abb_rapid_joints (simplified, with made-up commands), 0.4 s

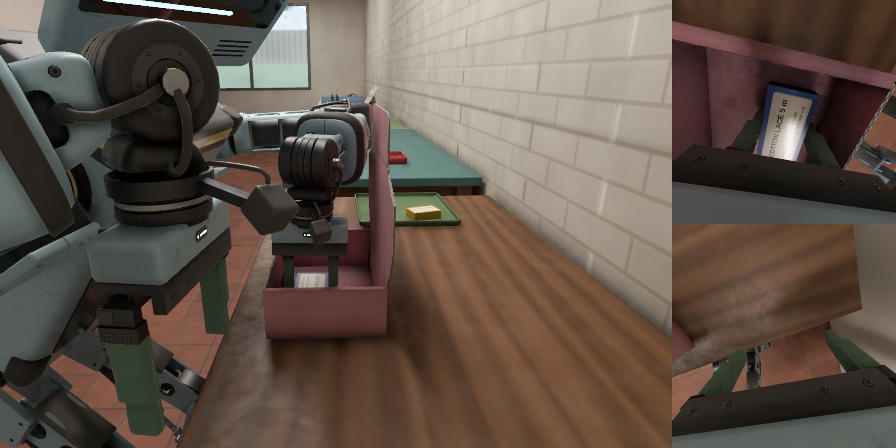R joints 157 83 -99 129 108 -105 48, 363 -378 146, 0 0 -100, 0 -100 0, 110. L joints 129 8 -92 108 94 -87 17, 395 -40 31, -1 0 -100, -99 -12 1, 54. Torso joints 275. Base. Camera 522 -655 358, -13 94 -32, 99 14 -1
T_ROB_R: MoveAbsJ [157.5,83.1,-98.8,129.5,108.0,-105.3,48.4], v10, fine, tool0;
T_ROB_R: g_MoveTo 110.0;
T_ROB_L: MoveAbsJ [129.0,8.0,-92.2,107.7,93.8,-87.0,16.7], v10, fine, tool0;
T_ROB_L: g_MoveTo 53.7;
Set_torso [275.1];
Set_base [0.0,0.0,0.0];

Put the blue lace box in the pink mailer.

T_ROB_R: MoveAbsJ [157.6,83.1,-98.8,129.4,108.1,-105.3,48.5], v10, fine, tool0;
T_ROB_L: MoveAbsJ [128.7,7.8,-93.9,107.7,92.9,-85.4,16.8], v40, fine, tool0;
T_ROB_L: g_MoveTo 64.7;
Set_base [0.0,0.1,0.0];
